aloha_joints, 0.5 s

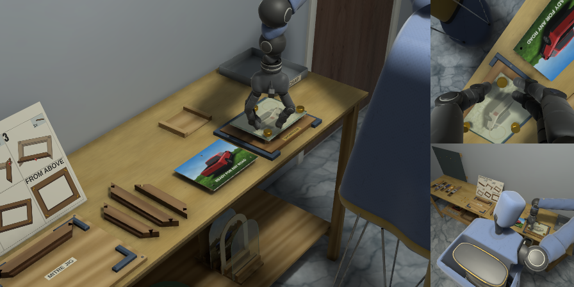R joints 108 30 -116 130 -68 1 151, 561 -95 95, 1 -1 -100, 82 58 0, 41, tips 0 -33 177, 15 31 178, -15 31 178. Torso joints 650. Base. Camera -494 1402 1253, 53 -63 -56, -76 -65 0
[1.889, 0.520, -2.021, 2.263, -1.189, 0.025, 2.642, 0.27, 0.000, -0.033, 0.177, 0.015, 0.031, 0.178, -0.015, 0.031, 0.178, 0.650, 0.000, 0.000, 0.000]

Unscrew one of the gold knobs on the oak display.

[1.859, 0.519, -2.029, 2.253, -1.185, -0.004, 2.707, 0.28, 0.000, -0.033, 0.177, 0.015, 0.031, 0.178, -0.015, 0.031, 0.178, 0.650, 0.000, 0.000, 0.000]
